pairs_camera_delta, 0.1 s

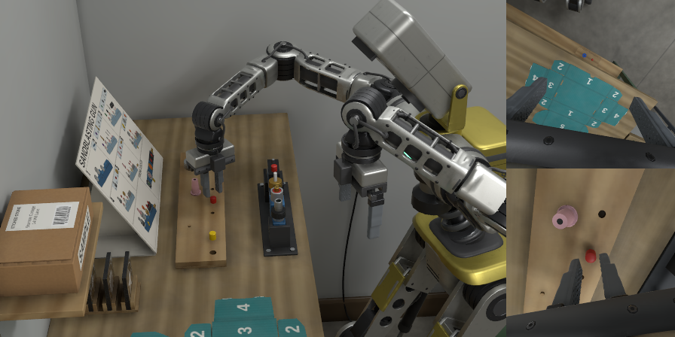R -101 52 2097, 2 84 54, 84 -31 44, 24. L 188 78 1499, 3 84 55, 32 51 -80, 110. Camera 1244, -3 -84 -55

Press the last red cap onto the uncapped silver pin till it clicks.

R: position x=+0 y=+14 z=+9 rotation rx=+0.1 ry=+0.0 rz=-0.1 | L: position x=+0 y=+0 z=+0
